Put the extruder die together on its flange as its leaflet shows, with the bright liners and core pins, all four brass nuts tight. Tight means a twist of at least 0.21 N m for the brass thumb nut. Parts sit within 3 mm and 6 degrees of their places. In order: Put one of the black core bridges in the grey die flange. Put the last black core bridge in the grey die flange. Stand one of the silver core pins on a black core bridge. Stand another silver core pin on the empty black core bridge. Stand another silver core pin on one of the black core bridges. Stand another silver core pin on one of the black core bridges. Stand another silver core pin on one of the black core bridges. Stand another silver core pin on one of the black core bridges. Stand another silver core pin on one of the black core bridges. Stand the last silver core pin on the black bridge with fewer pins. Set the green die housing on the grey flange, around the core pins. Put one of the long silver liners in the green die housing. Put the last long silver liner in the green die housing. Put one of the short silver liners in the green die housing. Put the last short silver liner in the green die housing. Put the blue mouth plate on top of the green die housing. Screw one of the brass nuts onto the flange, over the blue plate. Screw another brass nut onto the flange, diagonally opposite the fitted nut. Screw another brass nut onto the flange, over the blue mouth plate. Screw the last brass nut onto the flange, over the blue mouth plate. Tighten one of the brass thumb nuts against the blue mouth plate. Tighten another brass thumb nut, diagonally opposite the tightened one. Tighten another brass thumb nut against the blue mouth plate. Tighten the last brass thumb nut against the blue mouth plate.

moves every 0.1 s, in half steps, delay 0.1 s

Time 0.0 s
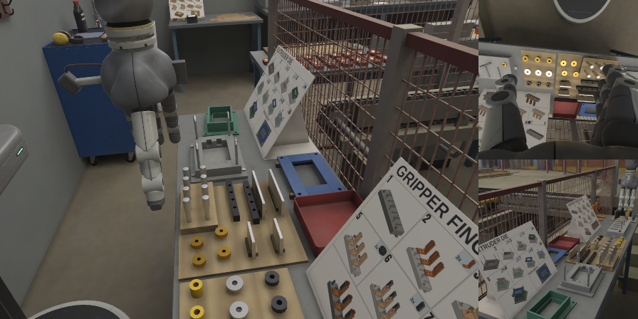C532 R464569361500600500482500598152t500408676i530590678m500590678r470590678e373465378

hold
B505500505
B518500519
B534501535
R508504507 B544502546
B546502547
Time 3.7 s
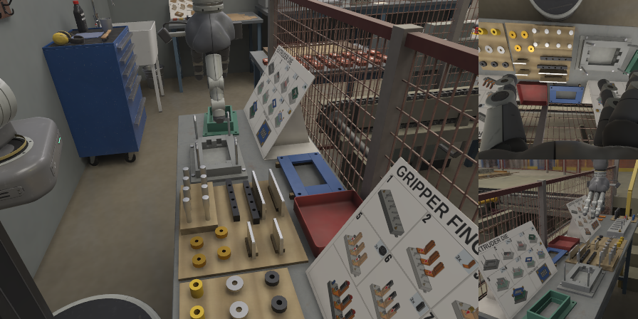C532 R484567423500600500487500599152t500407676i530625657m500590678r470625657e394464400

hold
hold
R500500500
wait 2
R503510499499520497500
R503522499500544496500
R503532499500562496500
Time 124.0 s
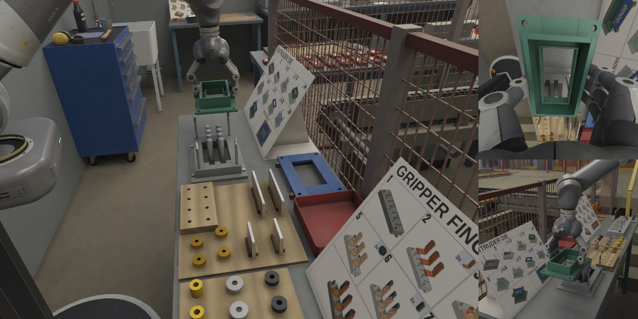C532 R477596512501600501599499510092t500439676i530554678m500554678r470554678e426491437

R502494394497496501500
R501494395
R498496401499496502500
R498498408
R500510434
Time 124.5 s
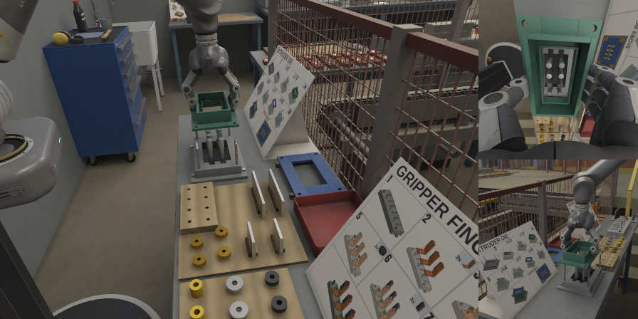C532 R477597484501600501599499514092t500439676i530554678m500554678r470554678e421479419

R500520463
R500516488
hold
hold
hold
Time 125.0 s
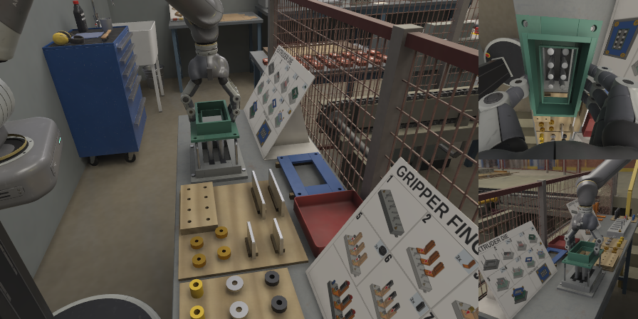C532 R477600477501600500599499514092t500439676i530554678m500554678r470554678e420478415

hold
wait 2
R500496500500498500500
R500498500
R500498500
R498498499
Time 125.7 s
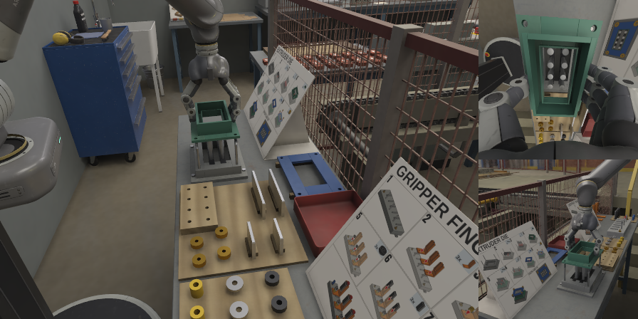C532 R477601477501600500599499514092t500439676i530554678m500554678r470554678e420478415

R498500499
R500504500
R500512500
R498518499
R498516499
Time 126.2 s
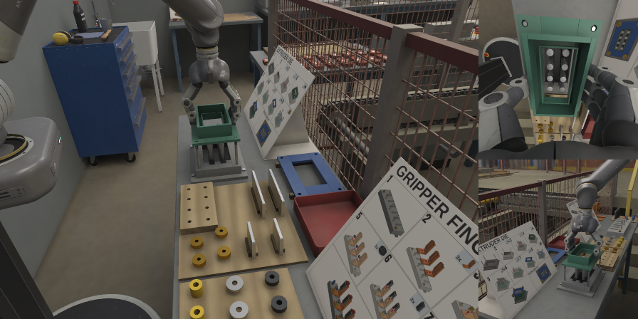C532 R477604477501600500599499514092t500439676i530554678m500554678r470554678e421479416

R500510500501500498500
R501508498
R499506497
R498502499
hold
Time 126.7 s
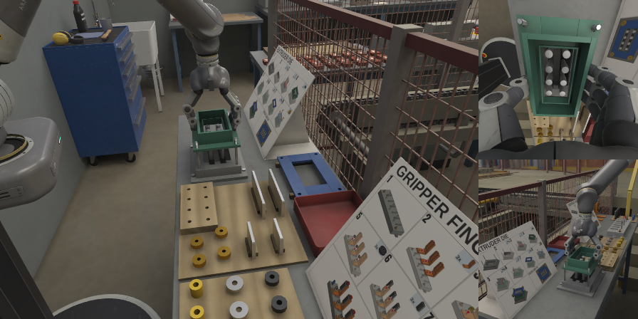C532 R477608477501600500599499514092t500439676i530554678m500554678r470554678e423480417

hold
hold
hold
R500504500
R500514500
R500528500
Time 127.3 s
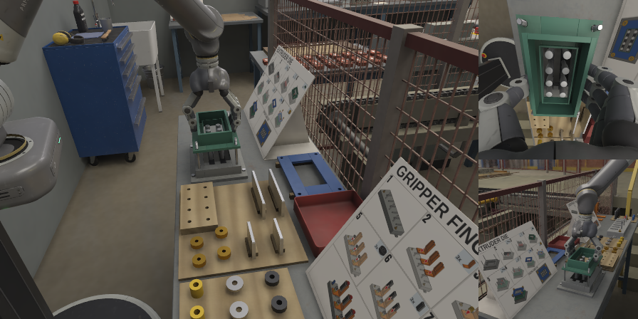C532 R477610477501600500599499514092t500439676i530554678m500554678r470554678e424481417

R498534499
R498538499e522520505
R500534500
R501526498
R498518499
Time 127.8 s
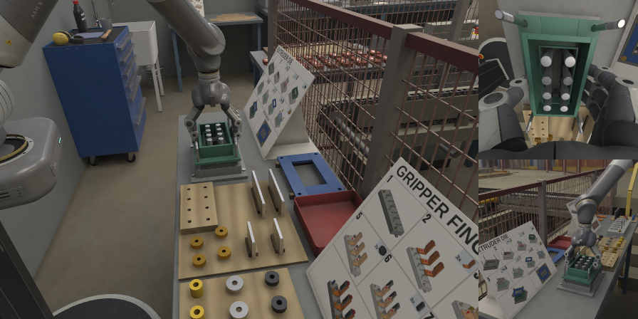C532 R477621477501600500599499514092t500439676i530554678m500554678r470554678e429485419

R498510499
R500504500
hold
hold
R498494499
hold
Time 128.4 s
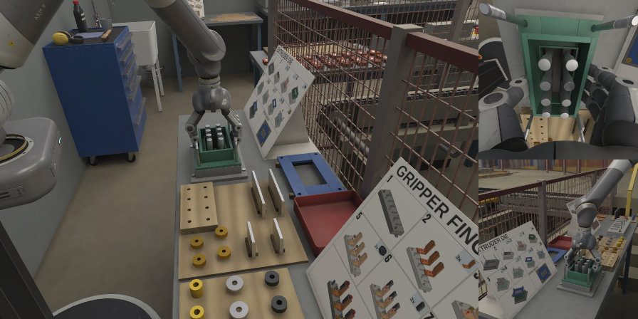C532 R477624477501600500599499514092t500439676i530554678m500554678r470554678e431487420

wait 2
R500500500t500517500i500494500m500489500r500494500
Rt500505504i500506501m500501503r500506501
Rt500487504i500530500m500513503r500535498
Rt500473501i500557487m500530500r500557487
Rt500474498i500552484m500532497r500552484
Rt500482497r500531485
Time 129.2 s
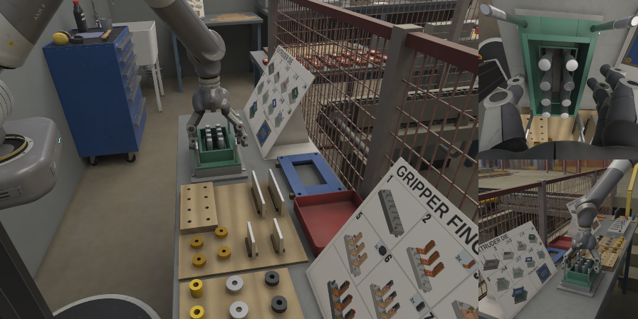C532 R477624477501600500599499514131t500422679i530597674m500576681r470599673e431487420

Ri500515490r500515490
Rt500495499i500511491r500506494
Rt500496499r500505496
R501484498r500505496
R502458496t500499499
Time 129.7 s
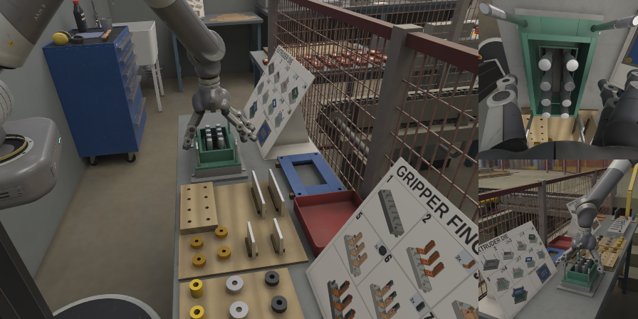C532 R477623477501600500599499514152t500408676i530623658m500590678r470619662e431487420

R505436487r500505496
R513426473
R523432458500482500500
R531450444499448502500
R539468430499428502500
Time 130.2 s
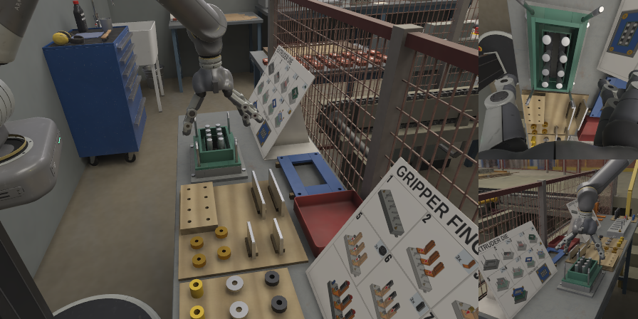C532 R481606470502600501597498525152t500407676i530624657m500590678r470625657e424480413

R545484418500422500500
R549496411500422500500e519508437
R552502405497422501500e522514435
R553504404497424501500
R551506403500424500500
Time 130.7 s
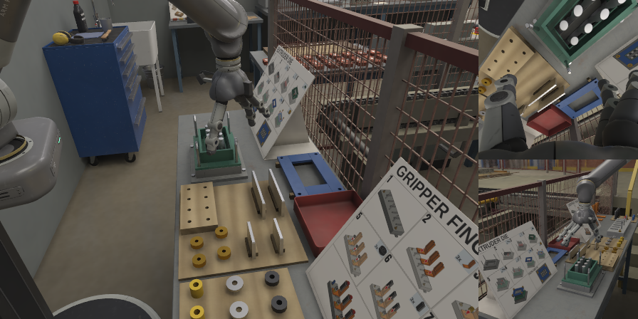C532 R493604446501600501553499584152t500407676i530624657m500590678r470625657e426480397

R552506405500424500500
R552510405500422500500
R544522419500430500500
R526552448498460499500
R512572479498486499500
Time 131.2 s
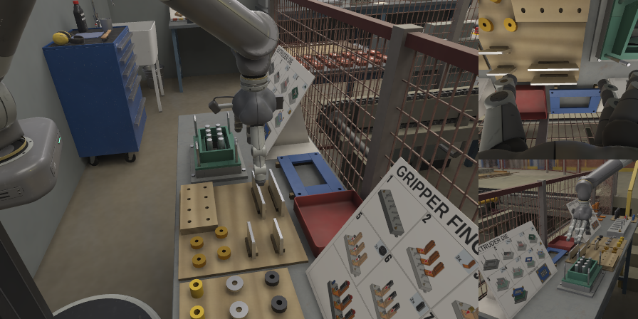C532 R506608422500600502488498599152t500407676i530624657m500590678r470625657e432487380

R505568496
R501548498e523524496
R497524501
hold
hold
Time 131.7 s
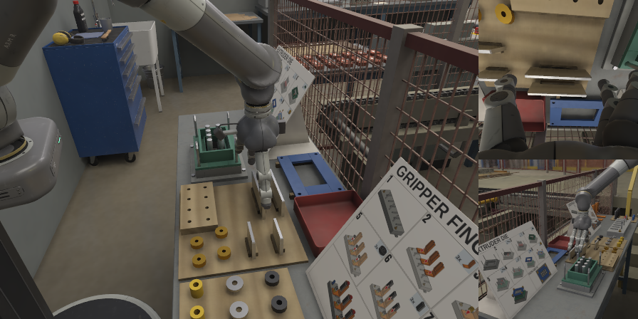C532 R507621420500600502486498599152t500407676i530624657m500590678r470625657e439494378

R500498500
hold
hold
hold
R500516500
R501530498
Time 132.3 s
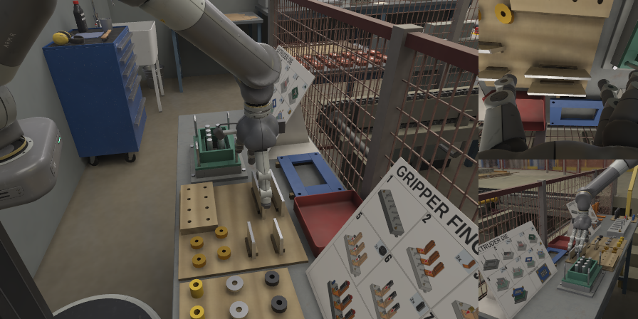C532 R507621420500600501486499599152t500407676i530624657m500590678r470625657e438494378

R501530498
R500522500
R498512499
hold
hold
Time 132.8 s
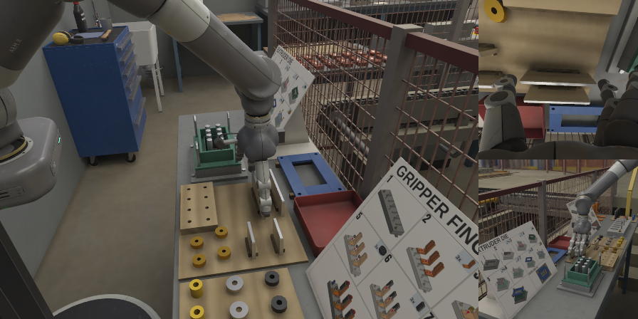C532 R507627420500600501486498599152t500407676i530624657m500590678r470625657e441497378

hold
Rt500505500m500495500
Rt500512500m500488500
Rt500506502i500499501m500491503r500498502
Rt500501500i500501500m500501500r500499500
Rt500503501i500499501m500492502r500499501
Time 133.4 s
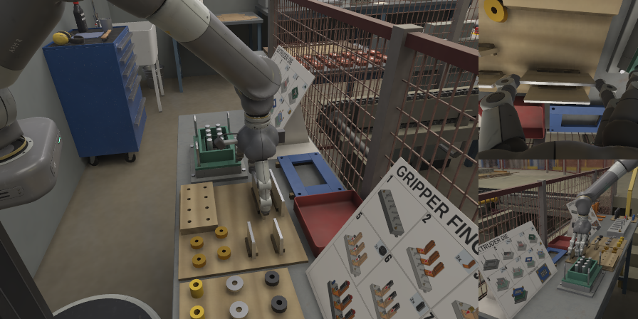C532 R507627420500600501486499599144t500415676i530624657m500583678r470625657e441497378

Rt500513503i500495505m500476503r500496504
Rt500521505i500492507m500462504r500492506
Rt500523505i500491507m500462504
Rt500524504i500491507m500463503r500492506
Ri500493505r500492505
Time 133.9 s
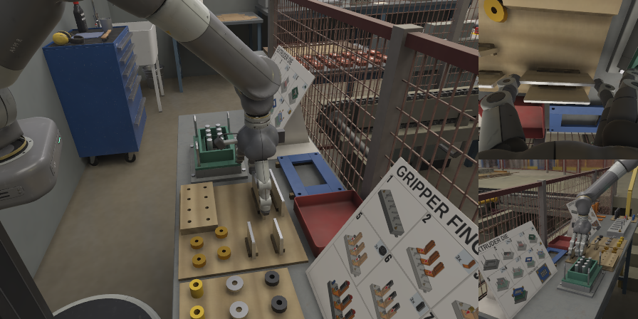C532 R507627420500600501486499599141t500416677i530617664m500580679r470616664e441497378

Ri500493505r500492505
Rm500462503r500492505
Ri500496503r500492505
R500496500i500498501r500492505
R500476500i500500499r500491504
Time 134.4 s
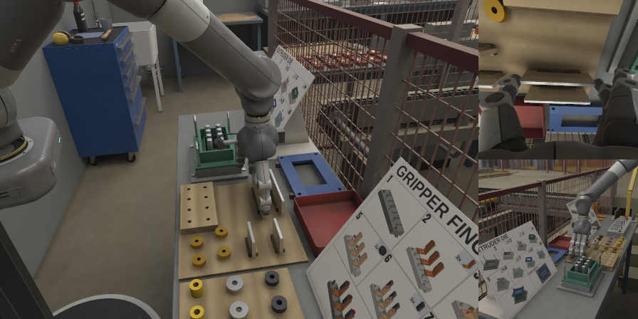C532 R507627420500600501486499599140t500417677i530608670m500580679r470605671e441497378

R500452500r500493504
R498430504
R495420509
R489422519
R484430530499500502500
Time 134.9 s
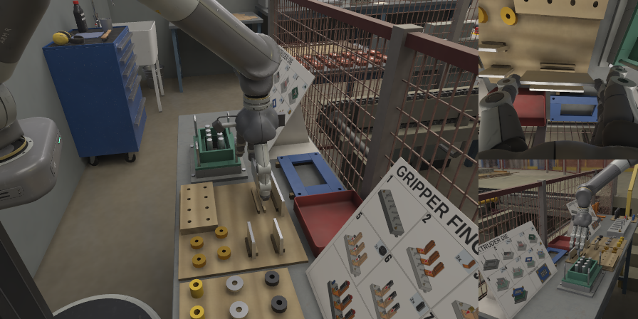C532 R507614421500600502486498599140t500416677i530602674m500580679r470596676e435491379

R482448533
R485464528
R491482516
hold
R500498500
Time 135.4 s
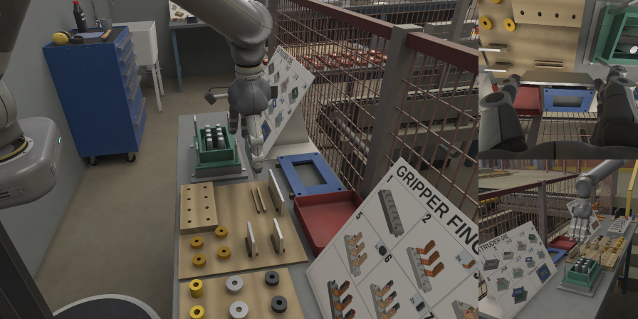C532 R503602428500600501486499599140t500416677i530602674m500580679r470596676e430484383

hold
Ri500505497r500509495
Rr500512493
Rr500512493
Ri500505497r500512492
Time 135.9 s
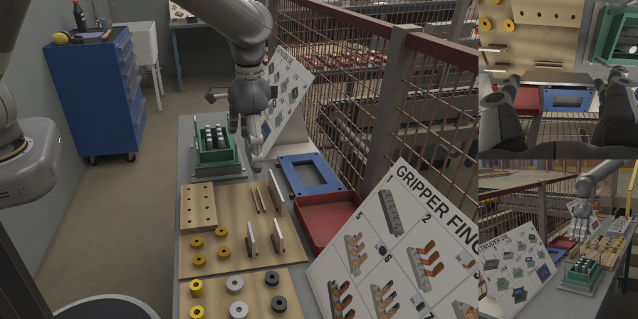C532 R503602428499600501486499599140t500416677i530604673m500580679r470602673e430485383

Ri500505497r500512492
Ri500505497r500512492
Ri500505497r500511491
Ri500505497r500509492
hold
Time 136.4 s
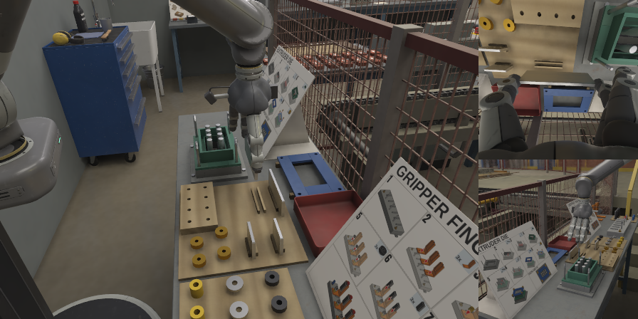C532 R503602428499600501486499599140t500416677i530610669m500580679r470620661e430485383

hold
R496478507
R493458517
R487454532e485486510
R480466548e491490516
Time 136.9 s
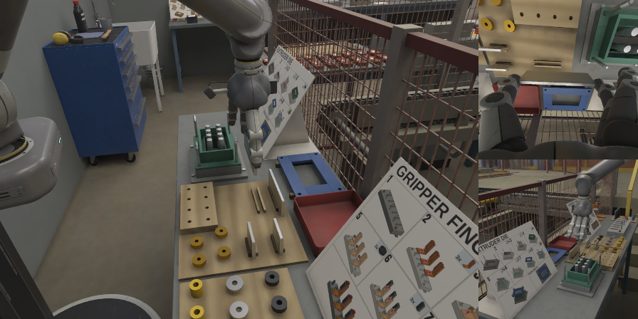C532 R503598430500600501486499599140t500416677i530613667m500580679r470626655e428483384

R477478567e496492528
R470484584e500496534
R466490591
R466496591
R466498591
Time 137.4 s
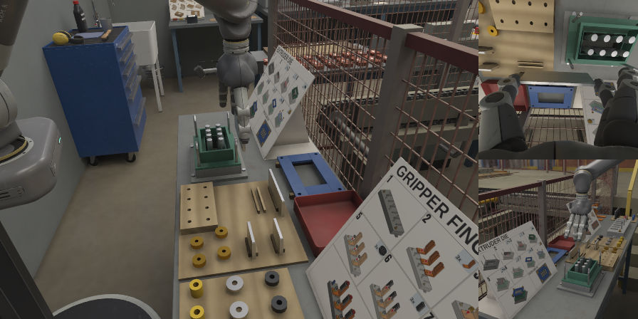C532 R496593449500600501486499599140t500416677i530613666m500580679r470626655e427481391

R467500589
R468504587
R469514581
R476536560
R487552536
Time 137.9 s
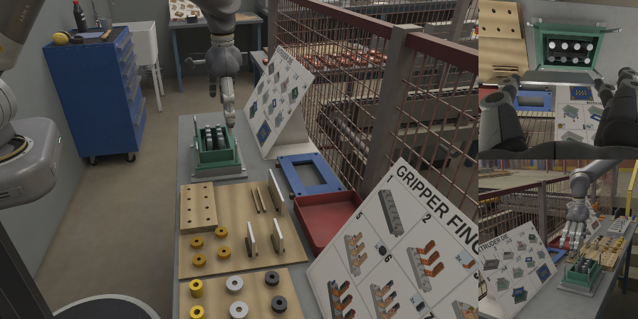C532 R487595473499600501486499599140t500416677i530613666m500580679r470626655e430484404

R495552513
R499540502
R498520499
hold
hold
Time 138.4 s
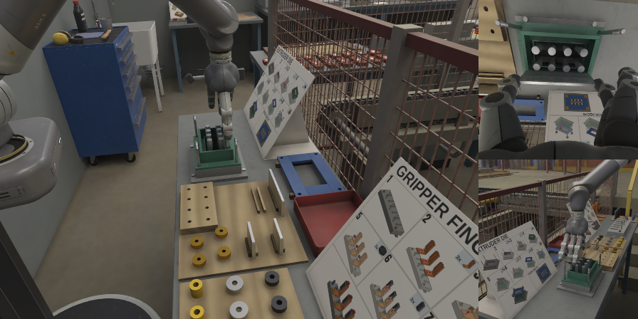C532 R485607478499600501486499599140t500416677i530613666m500580679r470626655e435489408

hold
hold
hold
hold
R503500499
R504504500503498499500
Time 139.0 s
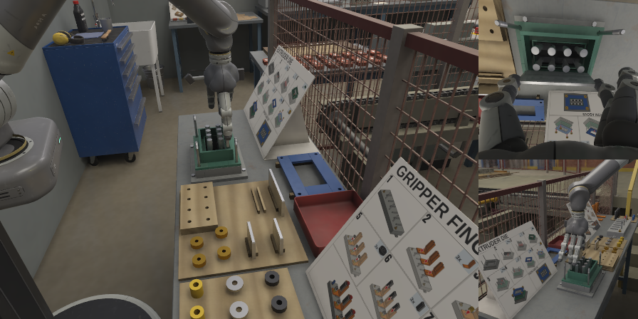C532 R485607478499600501486499599140t500416677i530613666m500580679r470626655e435489408

hold
R500500500
R499502502
R500508500e509508496
R501512498
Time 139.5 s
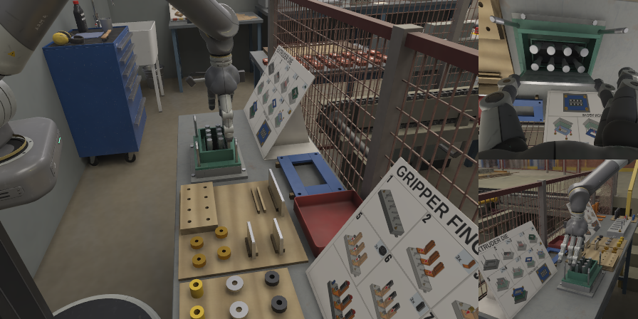C532 R486609478500600502485498599140t500416677i530613666m500580679r470626655e436489407

R501514498
R500516500
R500516500
R502512501
R500510500
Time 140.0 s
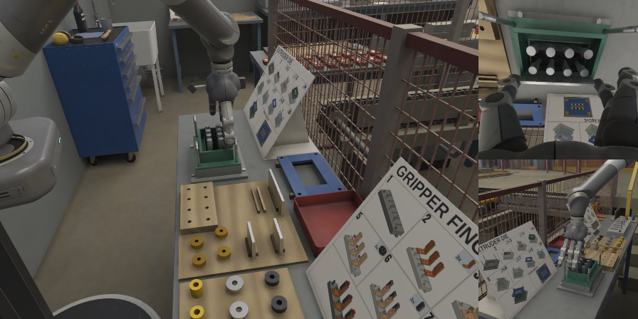C532 R486614478500600502485498599140t500416677i530613666m500580679r470626655e439492407

R500510500
R500510500
R500508500
R500504500
R500502500
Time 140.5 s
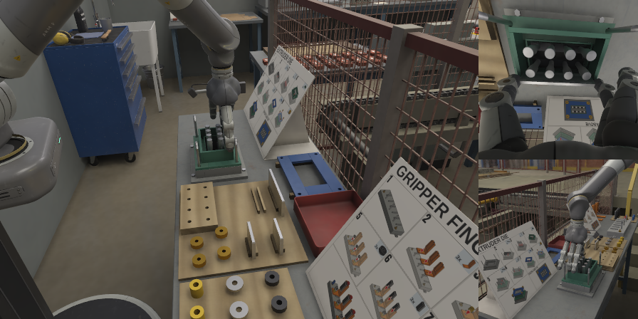C532 R486617478500600502485498599140t500416677i530613666m500580679r470626655e440494408

hold
hold
R501502498502500501500t500518504i500507495m500472504
Rt500506502i500502498m500491502
Rt500499500i500499501m500501500
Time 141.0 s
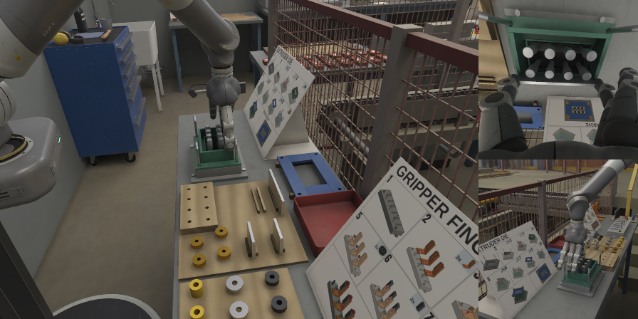C532 R486617478500600501485499599141t500416677i530616664m500580679r470626655e440494409

Rt500498500m500502500
Rt500497500m500502500
Rt500497500m500503500
Rt500497500i500504496m500505500r500499501
Rt500496500i500505496m500505500
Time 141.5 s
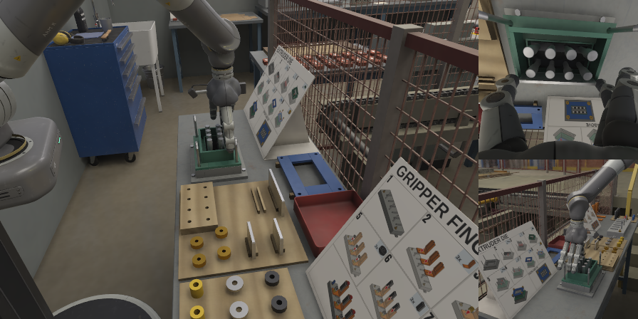C532 R486617478500600502485498599151t500411676i530614666m500585678r470626655e440494408

Ri500505496
Rt500499500i500506495r500499501
Ri500505496
Ri500505496
Ri500505496
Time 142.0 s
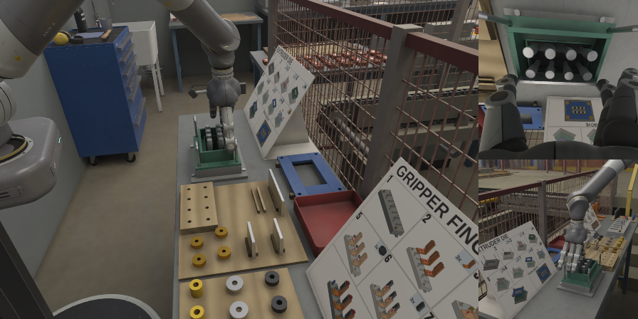C532 R486617478499600502485498599152t500409676i530618663m500589678r470625657e440494408

Ri500505495
hold
Ri500504496
Ri500503497
R500496500t500499500i500503497m500501500
R500472500
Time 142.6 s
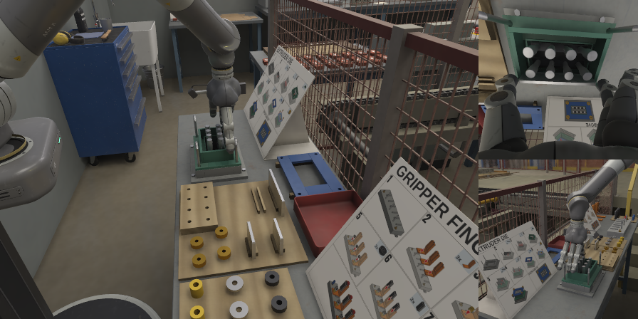C532 R486617478500600502485498599152t500409676i530620661m500589678r470625657e440494408

R500444500t500499500i500503497
R505428491i500503497
R512432479i500503497
R531468448i500503497
R548508421
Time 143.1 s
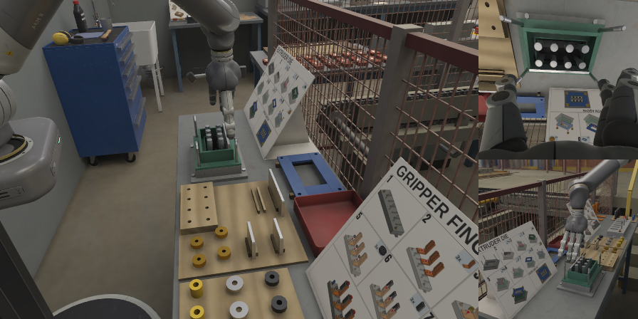C532 R487603476500600502485498599152t500407676i530617664m500591678r470625657e434488405

R556528407i500505496
R557530406e519518453
R555528409e519522453
R555530409498502499500i500505496e519522458
R556530407i500505496
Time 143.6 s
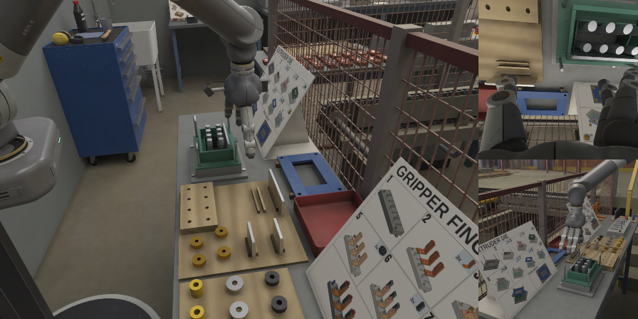C532 R501609453499600502485497599152t500407676i530620661m500590678r470625657e438491393

R556528407
R555528409
R551530416i500502498
R538532436
R522530460
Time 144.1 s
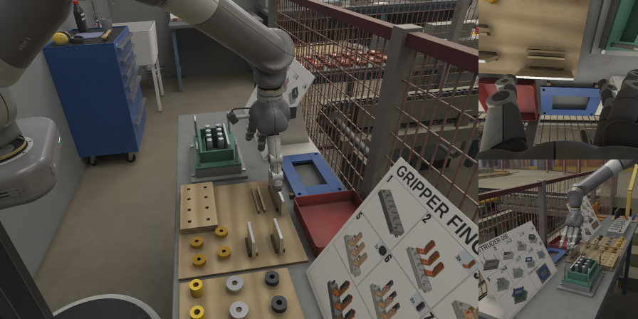C532 R516617428499600502486498599152t500407676i530623659m500590678r470625657e443498383

R510520482
hold
hold
R500498500498500499500
hold
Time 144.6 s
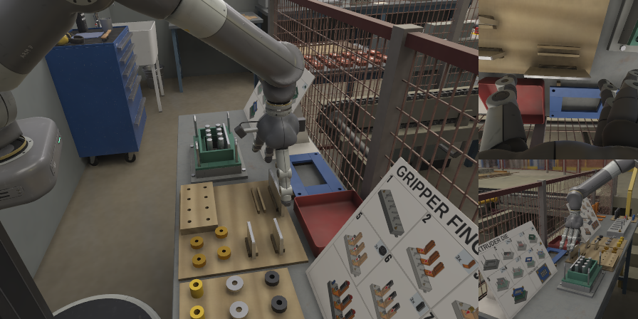C532 R519621422500600502486498599152t500407676i530623659m500590678r470625657e445501381

hold
hold
R500514500
R501530498
R499532497
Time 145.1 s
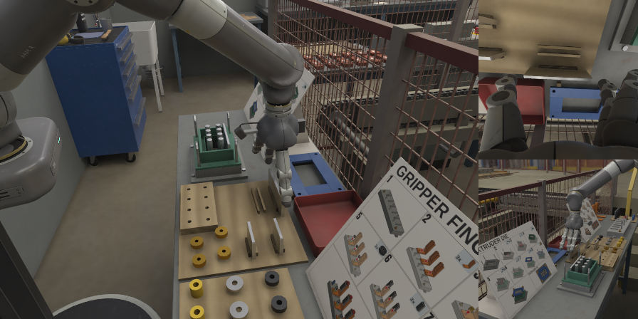C532 R519623422500600501486499599152t500407676i530623659m500590678r470625657e445502381

R499522497
R498510499
hold
hold
R500500500t500504500i500502498m500496500
Rt500512500m500488500
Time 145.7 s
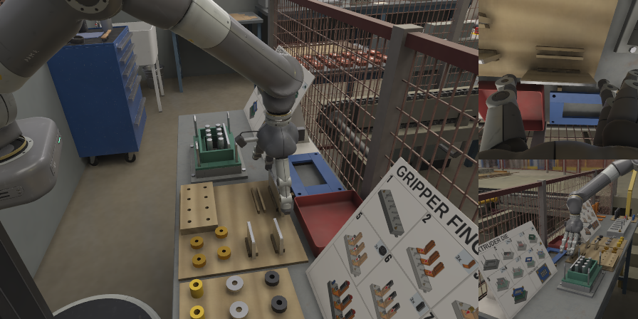C532 R519627422500600501486499599152t500407676i530623659m500590678r470625657e447504381

hold
Rt500501500i500502498m500498501r500499501
Rt500505503i500499500m500487505r500495505
Rt500515506i500496503m500472507r500493506
Rt500521506i500493505m500464506r500493506
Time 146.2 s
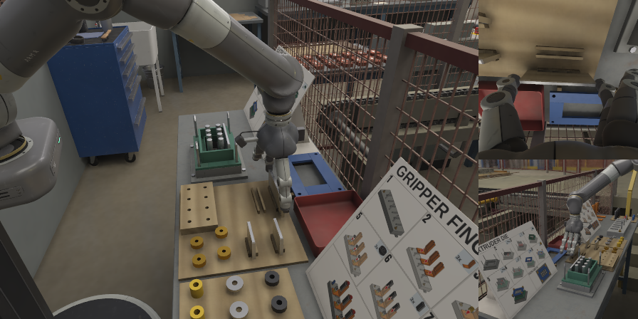C532 R519627422500600501486499599143t500415677i530619662m500582680r470622659e447504381

Ri500494504m500466505r500492506
Rt500522504i500496503m500464504r500492506
Rr500492506
Ri500501499r500492505
R501498498r500492505
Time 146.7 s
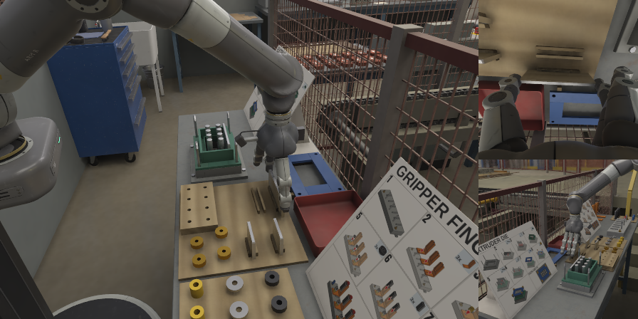C532 R519627422500600501486499599141t500417678i530608670m500581680r470611668e447504381

R501478498
R500454500r500494503e484482491
R497430505e476470494
R493418508t500521504i500504497r500496502
R488420518r500495502
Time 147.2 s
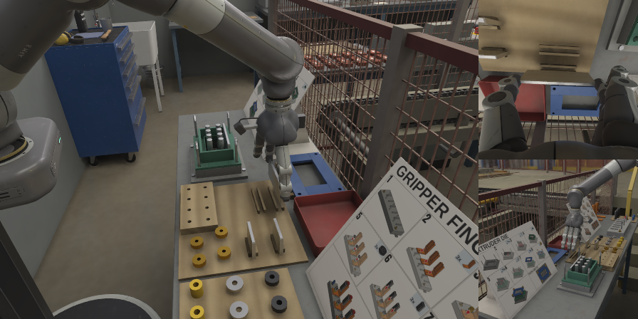C532 R519617422500600501486499599141t500417678i530603673m500581680r470601674e444500380

R480430528
R477448529
R480464523r500498501
R488482514
hold
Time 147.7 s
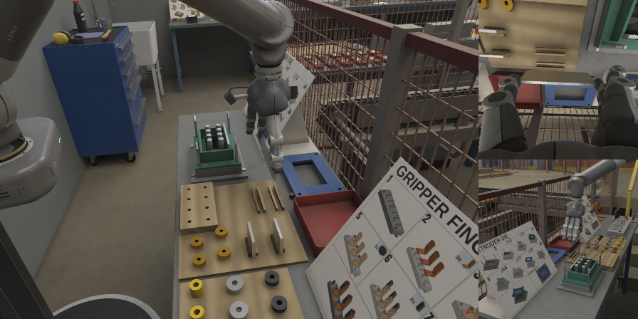C532 R514602428500600501486499599141t500417678i530602674m500581680r470596676e437491383

hold
R500496500
Ri500505497r500508496
Rr500512493
Rr500512493
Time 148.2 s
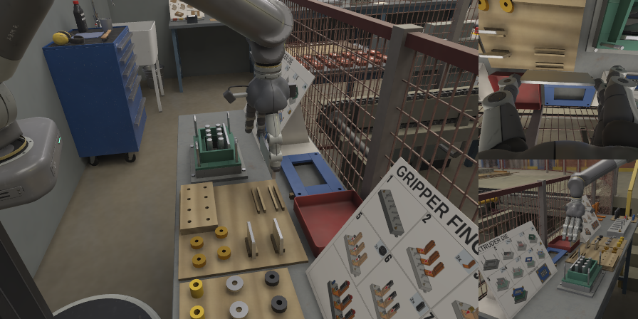C532 R514602429500600501486499599141t500417678i530602674m500581680r470599674e436491383

Ri500505497r500512493
Ri500505497r500512492
Ri500505497r500512492
Ri500505497r500511491
Ri500505497r500509492
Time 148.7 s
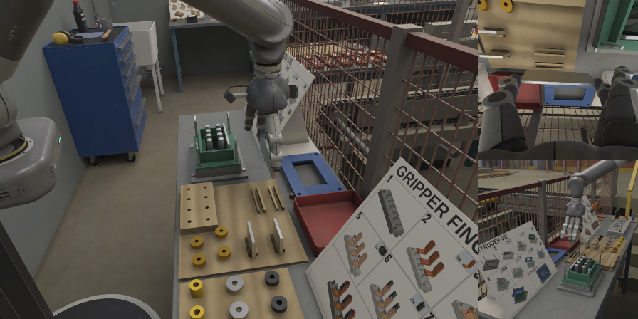C532 R514602429500600501486499599141t500417678i530608670m500581680r470619662e436491383

hold
hold
hold
R493474508
R483454518
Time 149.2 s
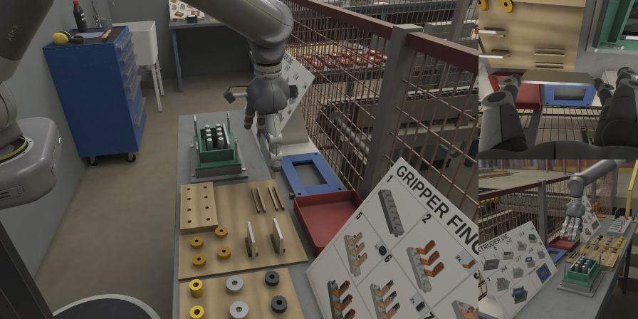C532 R514602429500600501486499599141t500417678i530612667m500581680r470625656e436491383

R466454534
R449470547
R436486563
R425494573
R421500577e478480524
